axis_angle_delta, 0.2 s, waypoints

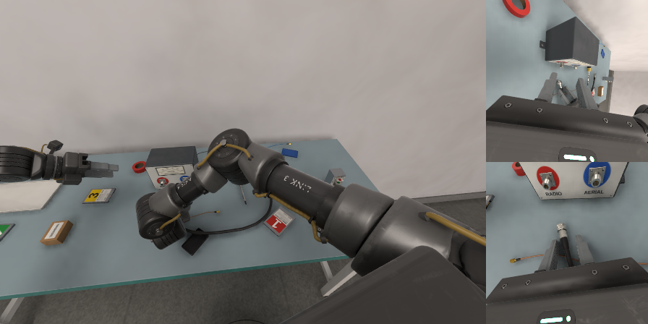R 578 67 18, 76 2 -64, 3 -100 0, 33. L 683 211 180, 22 -76 -61, -33 -65 68, 38. Base. Head -22 43. Camera 127 -30 618, 68 -27 -68, -37 -93 0

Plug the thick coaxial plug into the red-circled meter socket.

right position: 0.0 0.0 -0.3; rotation: 0.00 0.10 0.99 0.4
left position: 0.0 0.0 0.0
base: 0.0 0.0 0.0
